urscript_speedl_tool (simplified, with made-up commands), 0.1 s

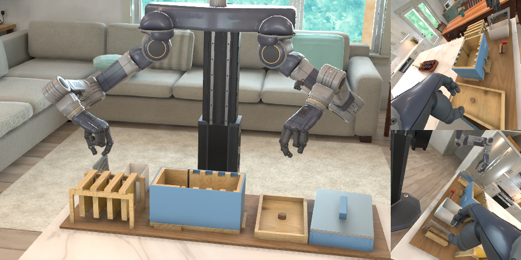R -297 643 1735, 8 100 -2, 98 -8 -19, 18, tips 15 30 124, 24 63 125, 6 63 125, -10 40 66, -22 39 60. L 298 577 1581, 0 100 0, 82 0 57, 32, tips 15 -23 124, 24 -70 125, 7 -71 125, -10 -40 66, -22 -39 60. Base. Camera 792, 0 31 95, 100 -1 0

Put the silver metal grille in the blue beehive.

right: speedl(in_tool([-0.032, -0.006, 0.063, -0.12, 0.03, -0.09]), a=5)
right: rq_move(208)
right: set_thumb([0.000, 0.000, 0.000])
right: set_index([0.000, 0.000, 0.000])
right: set_middle([0.000, 0.000, 0.000])
right: set_ring([0.000, 0.000, 0.000])
right: set_little([0.000, 0.000, 0.000])
left: speedl(in_tool([0.000, 0.000, 0.000, 0.00, 0.00, 0.00]), a=5)
left: rq_move(169)
left: set_thumb([0.000, 0.000, 0.000])
left: set_index([0.000, 0.000, 0.000])
left: set_middle([0.000, 0.000, 0.000])
left: set_ring([0.000, 0.000, 0.000])
left: set_little([0.000, 0.000, 0.000])
set_base([0.000, 0.000, 0.00])
